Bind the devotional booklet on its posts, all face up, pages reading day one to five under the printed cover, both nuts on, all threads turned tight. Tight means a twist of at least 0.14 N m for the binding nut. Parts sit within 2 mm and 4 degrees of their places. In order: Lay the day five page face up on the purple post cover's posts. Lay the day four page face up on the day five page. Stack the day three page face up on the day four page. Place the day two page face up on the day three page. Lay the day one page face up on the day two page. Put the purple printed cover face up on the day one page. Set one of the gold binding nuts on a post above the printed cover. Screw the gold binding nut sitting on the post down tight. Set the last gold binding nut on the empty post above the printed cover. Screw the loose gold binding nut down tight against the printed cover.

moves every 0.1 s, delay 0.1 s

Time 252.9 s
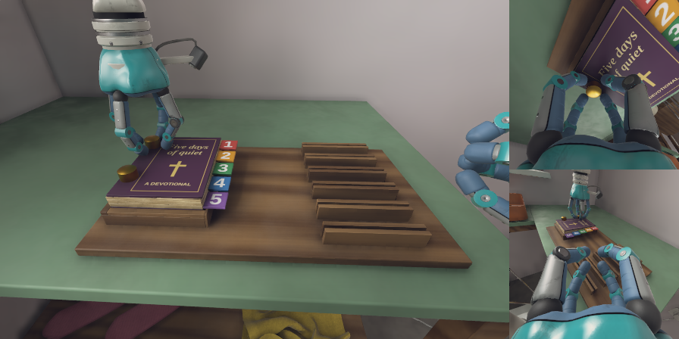C533 R545528293421513559554560559020t500483623i517500623m500516623r483500623e640505214 L462544333500600500599500488031t500522623i522500623m500478623r478500623e399468306 E512534

L500498500501442500500
L500498499500441500500
L500499499500441500500
L500499499500442500500e500499500
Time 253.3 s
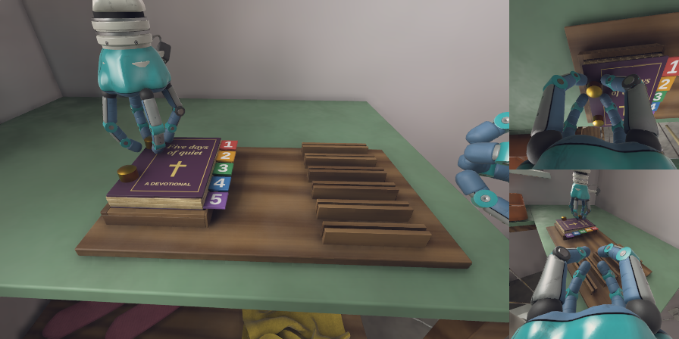C533 R545528293421513559554560559020t500483623i517500623m500516623r483500623e640505214 L462544333500600501580500560031t500522623i522500623m500478623r478500623e399467306 E512534

L500499499500442500500
L500499499500441500500
L500499500500441500500
L500498500500441500500e500497500
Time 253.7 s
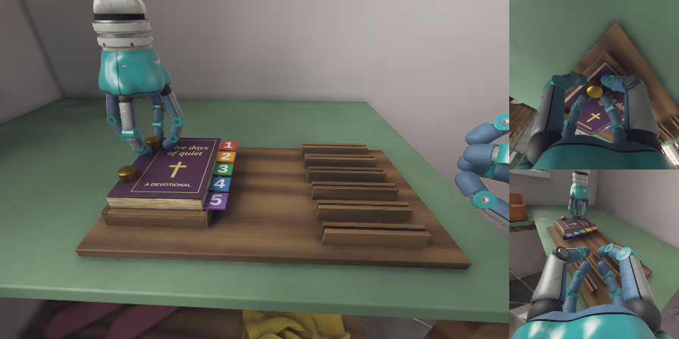C533 R545528293421513559554560559020t500483623i517500623m500516623r483500623e640505214 L462544333500600500494500600031t500522623i522500623m500478623r478500623e399468306 E512534

L500499499500441500500
L500499499501442500500
L500499499501442500500
L499498500500443500500t500496500i497500500m500504500r504500500
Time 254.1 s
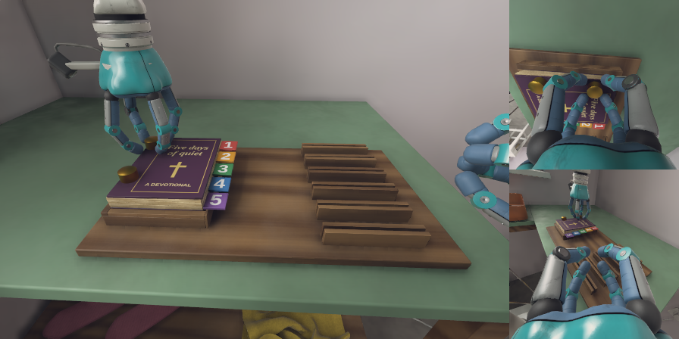C533 R545528293421513559554560559020t500483623i517500623m500516623r483500623e640505214 L462544333500600501420500560031t500522623i522500623m500478623r478500623e399467306 E512534

L500498500500451500500i496500500e500498500
L500499499500462500500t500495500i496500500m500505500r505500500
L500499499500479500500t500495500i496500500m500505500r505500500
L500499499500493500500t500495500i496500500m500505500r505500500
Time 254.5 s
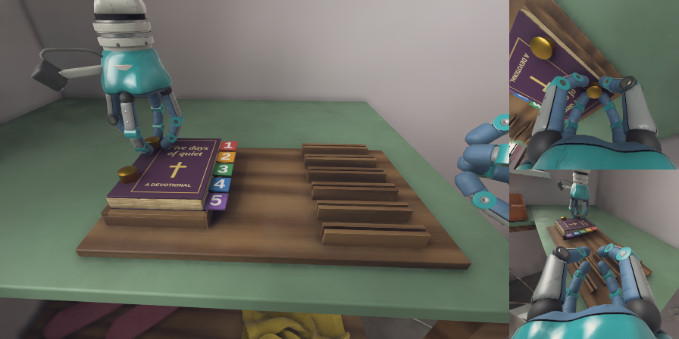C533 R545528293421513559554560559020t500483623i517500623m500516623r483500623e640505214 L462544333500600500400500498022t500518623i519500623m500482623r482500623e399467306 E512534

Lt500495500i496500500m500505500r505500500
Lt500501500i495500500m500500499r500500499
L500499499500503500500t500501499i497500500m500500499r500500499
L500499499500515500500t500489495i488500494m500515493r515500493
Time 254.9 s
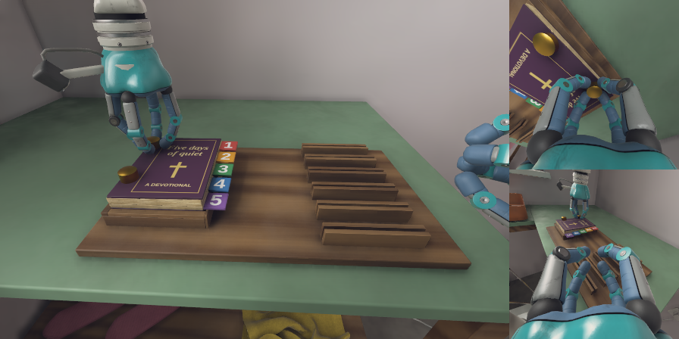C533 R545528293421513559554560559020t500483623i517500623m500516623r483500623e640505214 L462544333500600500400500496019t500516624i515500624m500483624r483500624e399467306 E512534

L500499500500529500500t500480490i477500485m500526485r527500485
L500499500500543500500t500481490i476500484m500526485r527500484
L500499499500553500500i477500485
L500498499500558500500e500498500
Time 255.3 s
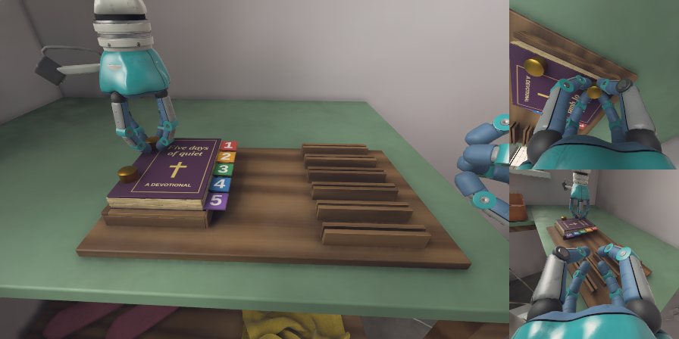C533 R545528293421513559554560559020t500483623i517500623m500516623r483500623e640505214 L462544333500600500411500545015t500514623i514500623m500486623r485500623e399468306 E512534

L500498499500559500500
L500498499500558500500
L500498499500558500500
L500498499500559500500t500481489i476500484m500526483r526500483
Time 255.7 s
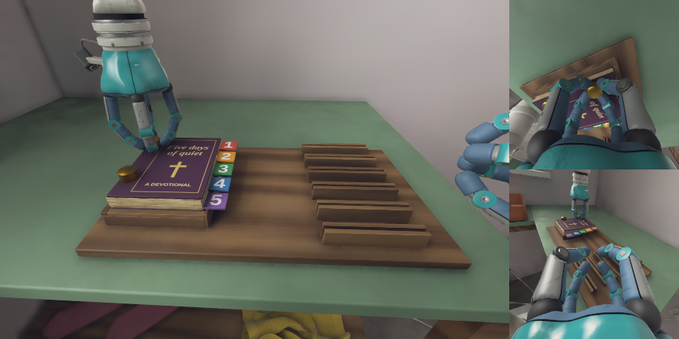C533 R545528293421513559554560559020t500483623i517500623m500516623r483500623e640505214 L462544333500600500466500594015t500514623i514500623m500486623r485500623e399467306 E512534

L500498499500559500500t500482490i478500486m500525485r525500485e500499500
L500498499500558500500t500481489i476500484m500526483r526500483
L500498499500558500500t500482490i478500486m500525485r525500485
L500499499500559500500
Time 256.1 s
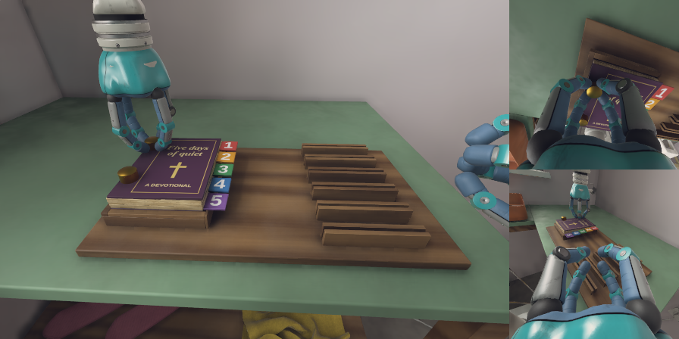C533 R545528293421513559554560559020t500483623i517500623m500516623r483500623e640505214 L462544333500600500560500580015t500514623i514500623m500486623r485500623e399468306 E512534

L500498499500559501500t500480488i475500483m501528482r528500482e500498500
L500498498500559501500t500482489i478500485m501525484r525500484
L500499499500558500500t500481489i476500485m501526483r526500483
L500499499500558500500t500482490i478500486m501525484r525500485
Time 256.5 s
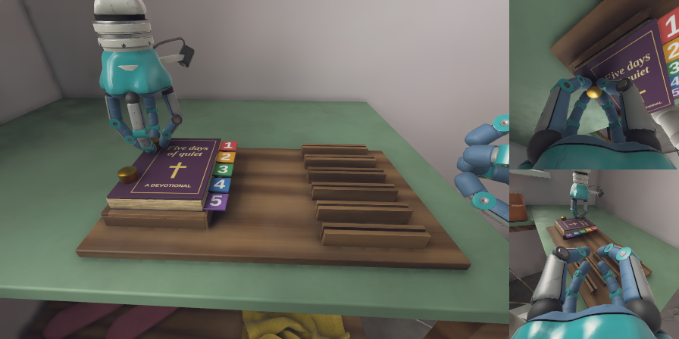C533 R545528293421513559554560559020t500483623i517500623m500516623r483500623e640505214 L462544333500600500600500505015t500514623i514500623m500486623r485500623e399468306 E512534

L499498498500559500500t500480488i475500483m501528481r528500482
L499498499500559500500t500482490i478500486m501525484r525500485e500499500
L499498499500559500500t500481488i476500484m501526482r526500483
L499498499500558501500t500479487i473500482m501529480r529500480
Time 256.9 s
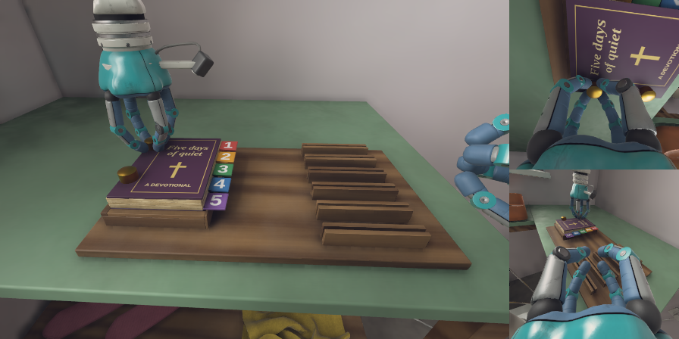C533 R545528293421513559554560559020t500483623i517500623m500516623r483500623e640505214 L462544333500600500576500435015t500514623i514500623m500486623r485500623e398468306 E512534

L499498499500558501500t500481489i476500485m501526483r526500483
L499498499500559500500t500479487i474500482m501529479r529500480e500499500
L499498499500559500500t500477485i471500479m501532476r532500477
L499498499500559500500t500476483i470500477m501533474r533500475
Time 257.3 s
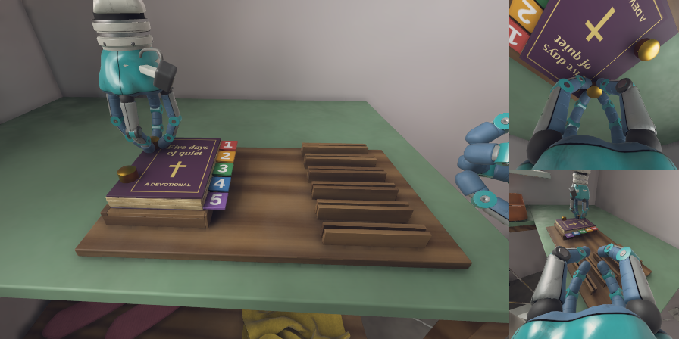C533 R545528293421513559554560559020t500483623i517500623m500516623r483500623e640505214 L462544333500600500487500401015t500514623i514500623m500486623r485500623e399468306 E512534

L500498499500557500500t500481488i476500484m501526482r526500483
L500498499500549500500t500493497i491500496m500510496r510500496e500499500
L500498499500535500500t500501500i501500500m500499500r499500500
L500498499500507500500t500502500i502500500m500498500r498500500
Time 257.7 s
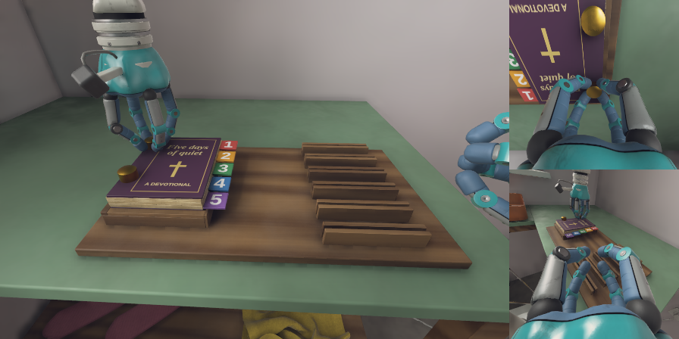C533 R545528293421513559554560559020t500483623i517500623m500516623r483500623e640505214 L462544333500600500422500438016t500515623i515500623m500485623r485500623e399468306 E512534

L500499499500478500500t500503500i503500500m500497500r497500500
L500499500500457500500t500504499i504500499m500497499r497500499
L500499500500447500500t500506500i506500500m500494500r494500500e500499500
L499499499500443500500m500495500r495500500
